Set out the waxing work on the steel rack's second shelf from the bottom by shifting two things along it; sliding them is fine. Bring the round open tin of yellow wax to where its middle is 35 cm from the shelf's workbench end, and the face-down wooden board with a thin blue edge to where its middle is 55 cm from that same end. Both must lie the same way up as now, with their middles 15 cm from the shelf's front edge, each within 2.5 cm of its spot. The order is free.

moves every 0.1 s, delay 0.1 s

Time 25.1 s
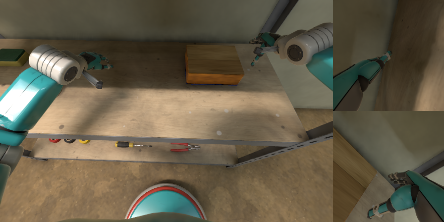C561 R567569340491594533510468594063t510492581i514569582m503570583r492570580l481569568e580539259 L451578330480594528464520409011t545442557i520423577m504418582r487423578l472435567e427560258 E502560

L552498496501508490500
L551497495501508490500
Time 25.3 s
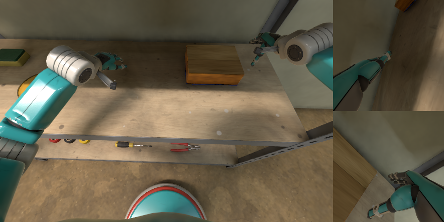C561 R567569340491594533510468594063t510492581i514569582m503570583r492570580l481569568e580539259 L462578329489595530460523411011t545442557i520423577m504418582r487423578l472435567e430562261 E502560

L551497494502508489500
L551497494502508489500
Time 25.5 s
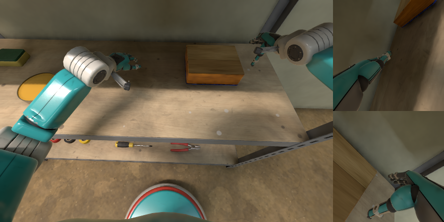C561 R567569340491594533510468594063t510492581i514569582m503570583r492570580l481569568e580539259 L471578329496595530458526413011t545442557i520423577m504418582r487423578l472435567e433563262 E502560

L549497493501508490500
L545497493501508491500
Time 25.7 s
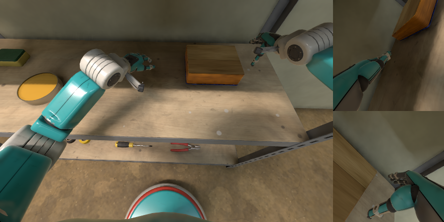C561 R567569340491594533510468594063t510492581i514569582m503570583r492570580l481569568e580539259 L485577327507594532454532417011t545442557i520423577m504418582r487423578l472435567e441566264 E502560

L537497494501506493500
L526497495501504495500
